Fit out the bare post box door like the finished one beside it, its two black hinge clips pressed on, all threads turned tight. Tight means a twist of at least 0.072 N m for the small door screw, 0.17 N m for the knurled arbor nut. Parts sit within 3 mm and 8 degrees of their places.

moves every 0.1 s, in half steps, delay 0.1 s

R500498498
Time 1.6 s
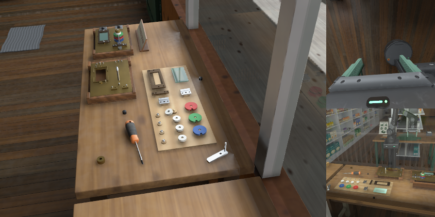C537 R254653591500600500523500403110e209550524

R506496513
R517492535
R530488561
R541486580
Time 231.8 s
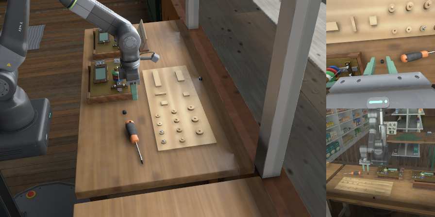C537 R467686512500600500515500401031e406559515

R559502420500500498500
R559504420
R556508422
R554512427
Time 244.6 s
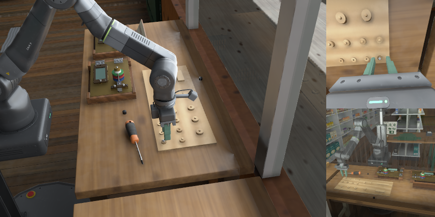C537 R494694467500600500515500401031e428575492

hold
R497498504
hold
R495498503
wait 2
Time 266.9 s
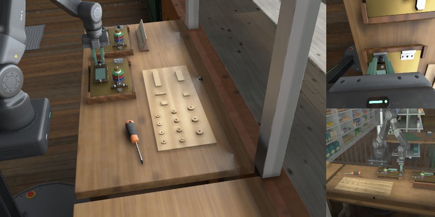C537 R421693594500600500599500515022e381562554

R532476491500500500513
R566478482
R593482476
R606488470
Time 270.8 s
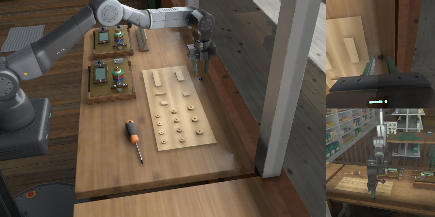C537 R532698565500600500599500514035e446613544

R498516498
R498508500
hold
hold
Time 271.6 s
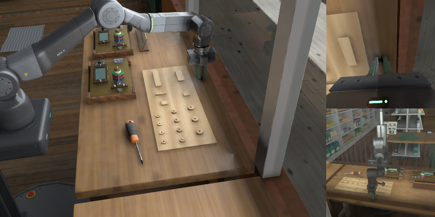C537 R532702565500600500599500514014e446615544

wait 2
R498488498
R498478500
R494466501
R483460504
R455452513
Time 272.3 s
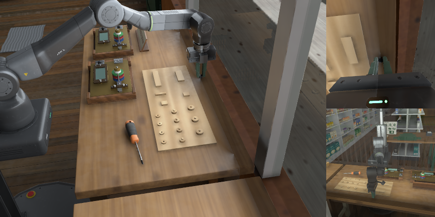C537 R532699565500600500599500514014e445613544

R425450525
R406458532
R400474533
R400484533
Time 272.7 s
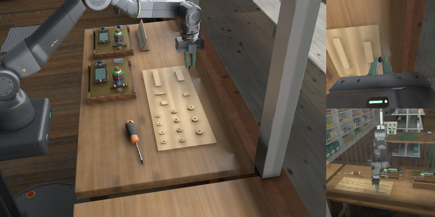C537 R518689570501600500599499514014e435596545

R398490533
R396494535
R396496535
R398498535
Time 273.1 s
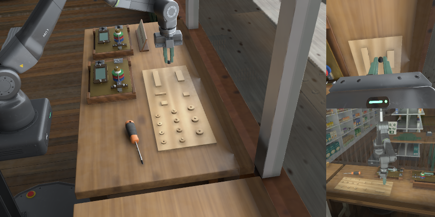C537 R496687578501600500599499514014e422582548

R398498535
R398498535
R398498533
R398500533
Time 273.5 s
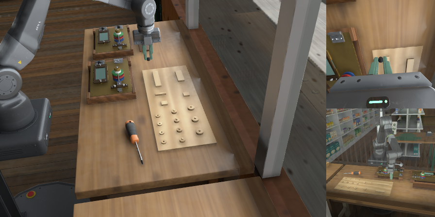C537 R474687586501600500599499514014e409573550

R398502533
R404504532
R413506529
R432510522
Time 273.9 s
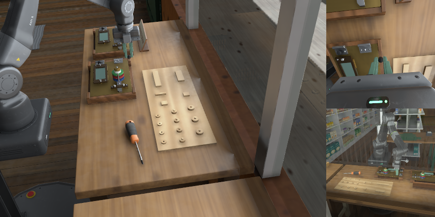C537 R453688593501600500599499514014e397567553

R451514515
R475510506
hold
hold
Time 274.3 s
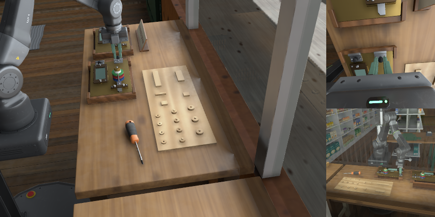C537 R442691597500600500599500514014e392566555

hold
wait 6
R498500498
R500502498
R500506498
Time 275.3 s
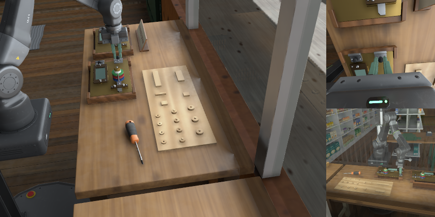C537 R442691597500600500599500514014e392566555

R498506498
R498506498
R498506498
R498508498
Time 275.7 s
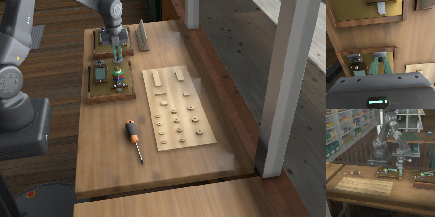C537 R442692597500600500599500514014e392567556

R498508498
R498506498
hold
hold
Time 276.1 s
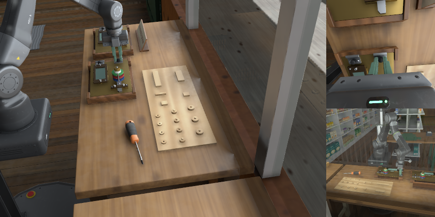C537 R442694597500600500599500514014e393568557

R500506498
R500510498
R498514498
R498518498
R498520498
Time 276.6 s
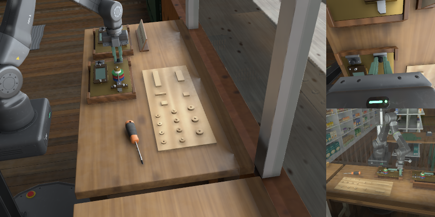C537 R442694597501600500599499514014e393568557

hold
hold
R498508498
R498498498
R498496498
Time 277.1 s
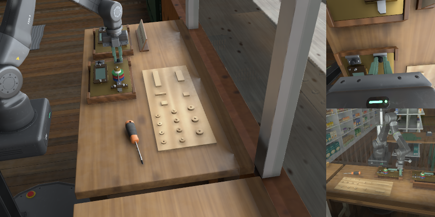C537 R442694597501600500599499514014e393568557

hold
hold
R498496498500500500510
R498496498500500500508
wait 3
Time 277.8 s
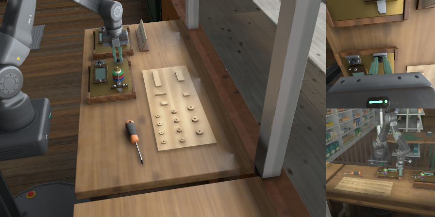C537 R442694597500600500599500514014e393568557

hold
hold
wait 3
R498486498
R498472498
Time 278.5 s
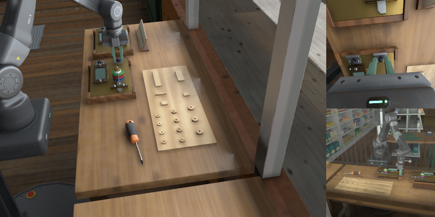C537 R442694597500600500599500514022e393568557

R501464496
R502464486500500500534
R506454458498500500500
R511446427494500499500
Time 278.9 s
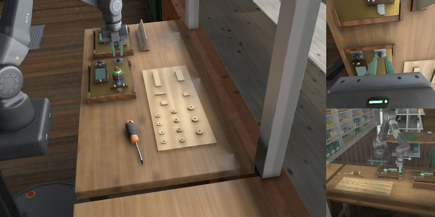C537 R443686595500600500599500514022e391565553

R517454403484498496500
R519470392475496494500
R519484388473494494500
R521492386473496494500
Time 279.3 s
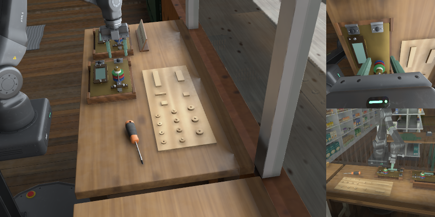C537 R446678575503599487599499516056e388559543

R522496384474496496500
R520498384476496496500
R520498384479496495500
R521496386479496495500
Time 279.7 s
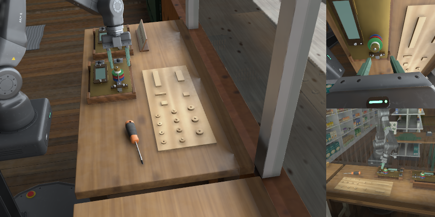C537 R451677550507595470598499519056e390557537

R521498386477496494500
R521498388477496494500
R521498388477496494500
R521496386477496494500
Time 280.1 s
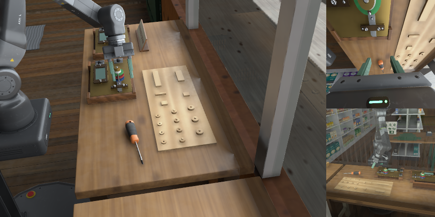C537 R456676526511589456598499522056e392556530

R519498386477496494500
R519502388477496494500
R521508388473496494500
R521514390471496494500
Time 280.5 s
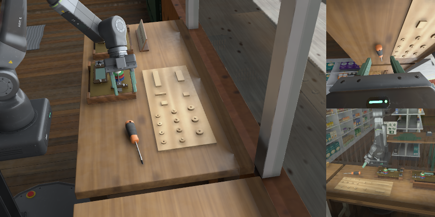C537 R460676502515580442597499525056e397556524

R519528404479496495500
R514540421488498496500
R509546451
R504544474
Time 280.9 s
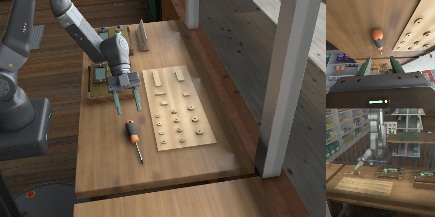C537 R464683483519571432596500526056e409561518

R499528492
hold
hold
R498498500
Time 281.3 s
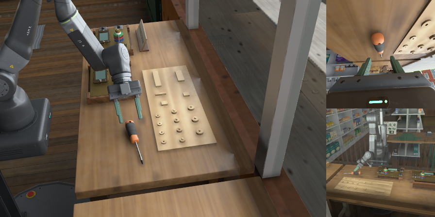C537 R464688481519571432596500527056e415565517

hold
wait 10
R495518503500498500494
R495538505
R495548505
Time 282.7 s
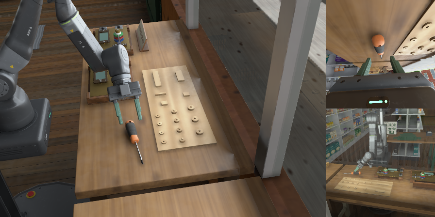C537 R464691481519571432596500527056e416566517

R496546501
R496536497
R499526496
R499516496
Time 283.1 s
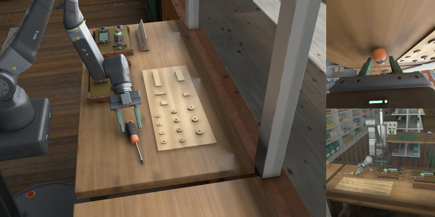C537 R464700482519571432596500527050e424572519

R498508498
R498504500
hold
hold
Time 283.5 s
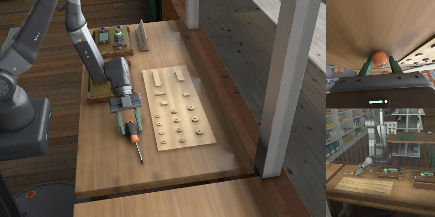C537 R464702481519571432596500527050e426574518

R498498500500500500460
R498498500500500500460
R498498500500500500460
hold
R498500500500500500467
hold
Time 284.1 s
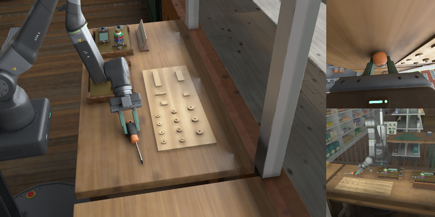C537 R464702481519571432596500527033e426574518

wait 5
R498474498514500504500
R499446496529500508500
R497424493541500510500
R499420494547500513500
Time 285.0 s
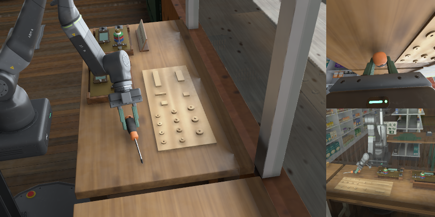C537 R464695481516581443596500527033e419567515

R501422496550500516500
R500426498554500516500
R498428500558500517500
R498430500564500520500
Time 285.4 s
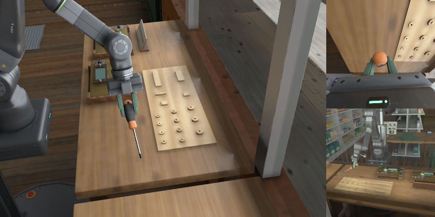C537 R464678480506597478596500527033e400555506

R500436500568500520500
R500446498570498521500
R499458496568498520500
R499472496566500520500
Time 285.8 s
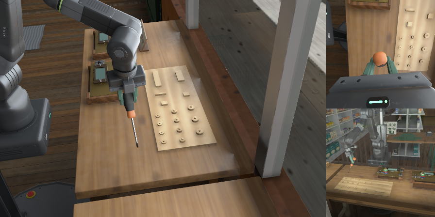C537 R465665479493596527596500528033e398555495

R499486496560500517500
R499498496554500516500
R496506497548500515500
R496512497541500512500
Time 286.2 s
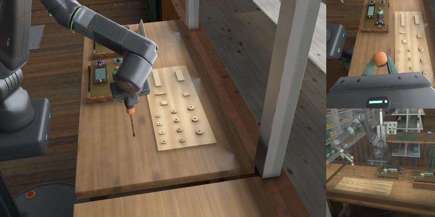C537 R465663478482574565596500527033e410563482

R499512492525500508500
R501512482
R504512472
R507514465
